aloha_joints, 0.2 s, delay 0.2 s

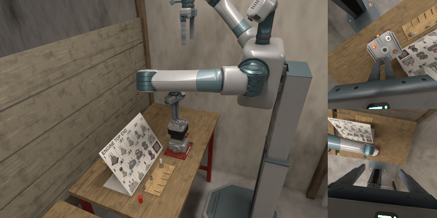R joints 134 24 -90 103 -47 98 -98, 438 -61 705, 0 0 -100, 0 -100 0, 128. L joints 92 20 -112 114 -98 70 -109, 493 42 238, 0 0 -100, 40 92 0, 14. Torso joints 923. Base. Camera 50 1110 977, 38 -78 -50, -91 -40 -6
[1.601, 0.348, -1.961, 1.981, -1.705, 1.213, -1.898, 0.11, 2.332, 0.420, -1.577, 1.794, -0.821, 1.702, -1.718, 1.00, 0.923, 0.000, 0.000, 0.000]

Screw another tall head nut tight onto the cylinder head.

[1.602, 0.350, -1.961, 1.980, -1.703, 1.213, -1.908, 0.20, 2.331, 0.420, -1.577, 1.794, -0.822, 1.702, -1.718, 1.00, 0.923, 0.000, 0.000, 0.000]
